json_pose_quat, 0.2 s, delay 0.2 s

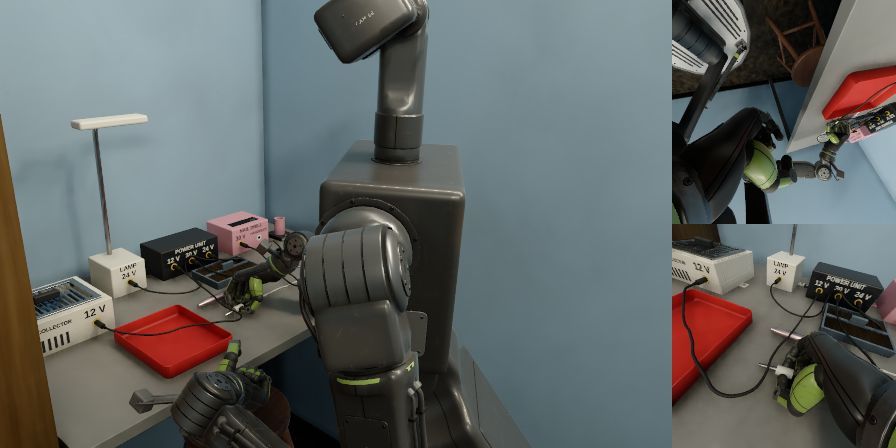R 387 -349 -4, 21 42 -88, 90 -44 1, 2, tips 19 34 106, 19 58 107, 6 43 66, -10 41 59, -21 40 53. L 259 -32 98, 11 -97 19, 12 21 97, 14, tips 17 -27 106, 17 -67 107, 7 -44 74, -10 -41 66, -22 -39 59. Base. Camera -28 733 624, 16 -93 -33, -98 -18 2
{"right": {"position": [0.387, -0.349, -0.004], "rotation": [0.125, -0.823, -0.514, -0.206], "gripper": 0.002, "thumb": [0.019, 0.034, 0.106], "index": [0.019, 0.058, 0.107], "middle": [0.006, 0.043, 0.066], "ring": [-0.010, 0.041, 0.059], "little": [-0.021, 0.040, 0.053]}, "left": {"position": [0.259, -0.032, 0.098], "rotation": [0.772, 0.630, 0.081, -0.010], "gripper": 0.014, "thumb": [0.017, -0.027, 0.106], "index": [0.017, -0.067, 0.107], "middle": [0.007, -0.044, 0.074], "ring": [-0.010, -0.041, 0.066], "little": [-0.022, -0.039, 0.059]}, "base": [0.000, 0.000, 0.000]}

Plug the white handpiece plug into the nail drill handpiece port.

{"right": {"position": [0.386, -0.348, -0.006], "rotation": [0.127, -0.823, -0.514, -0.205], "gripper": 0.000, "thumb": [0.020, 0.048, 0.098], "index": [0.022, 0.043, 0.099], "middle": [0.006, 0.044, 0.063], "ring": [-0.010, 0.042, 0.056], "little": [-0.021, 0.041, 0.051]}, "left": {"thumb": [0.017, -0.026, 0.106], "index": [0.017, -0.068, 0.107], "middle": [0.007, -0.044, 0.073], "ring": [-0.010, -0.041, 0.065], "little": [-0.021, -0.039, 0.059]}}
